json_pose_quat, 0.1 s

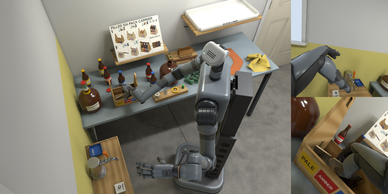R 696 -200 74, 23 -20 -95, 70 -65 30, 22, tips 17 28 123, 25 66 125, 6 66 124, -13 40 67. L 312 513 475, 70 -46 -55, -69 -64 -34, 96, tips 17 13 122, 29 -106 123, 6 -107 125, -18 -107 121. Base. Camera 153 973 1565, 19 -61 -77, -97 -24 -6
{"right": {"position": [0.696, -0.200, 0.074], "rotation": [0.138, 0.905, 0.397, 0.066], "gripper": 0.022, "thumb": [0.017, 0.028, 0.123], "index": [0.025, 0.066, 0.125], "middle": [0.006, 0.066, 0.124], "ring": [-0.013, 0.040, 0.067]}, "left": {"position": [0.312, 0.513, 0.475], "rotation": [0.038, 0.772, -0.424, 0.471], "gripper": 0.096, "thumb": [0.017, 0.013, 0.122], "index": [0.029, -0.106, 0.123], "middle": [0.006, -0.107, 0.125], "ring": [-0.018, -0.107, 0.121]}, "base": [0.000, 0.000, 0.000]}

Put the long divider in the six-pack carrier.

{"right": {"gripper": 0.013, "thumb": [0.017, 0.032, 0.123], "index": [0.025, 0.060, 0.125], "middle": [0.006, 0.060, 0.124]}}
